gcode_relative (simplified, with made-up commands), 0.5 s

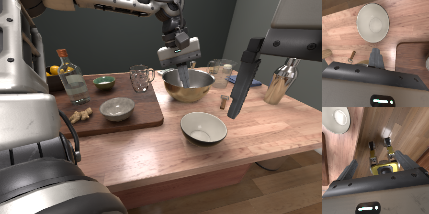R 278 29 261, 0 0 -100, 0 -100 0, 110. L 437 272 191, 18 -25 -95, -55 78 -30, 0. Camera 104 62 359, 60 58 -56, 70 -72 0

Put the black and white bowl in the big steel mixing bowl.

T2 G91 G1 X0.3 Y0.0 Z-31.3 A0.0 B0.0 C-4.1 S28.0
